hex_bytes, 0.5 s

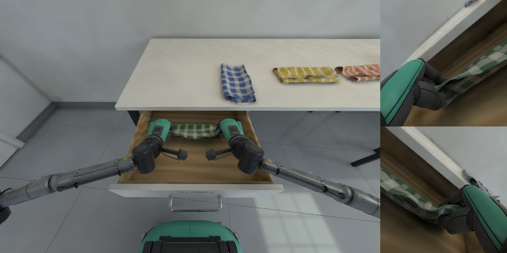R 131 449 323, -4 88 46, -9 -47 88, 0, tips 14 46 122, 24 55 127, 3 55 126, -13 47 122, -27 49 109. L -91 452 323, 5 89 46, -9 46 -88, 0, tips 17 -39 123, 23 -52 126, 8 -50 126, -13 -47 121, -27 -49 110. Base. Head 0 35. Camera 1151, 0 79 61, 100 0 0

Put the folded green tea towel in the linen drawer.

8246AC8208DE801801FFF80080080080080080080080080080080080080080080081D9538227297F2807FFF800800800800800800800800800800800800800800800800800800800800
